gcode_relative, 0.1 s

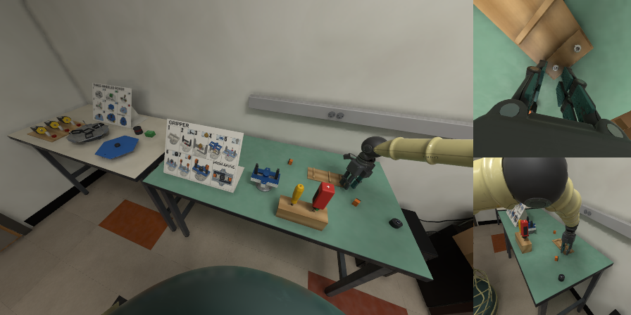R 771 -389 34, 0 0 -100, 42 -91 0, 29. Base. Camera 132 21 658, 72 20 -66, 26 -97 0

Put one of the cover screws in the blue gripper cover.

G91 G1 X0.0 Y0.0 Z0.0 A0.0 B0.0 C0.0 S9.5
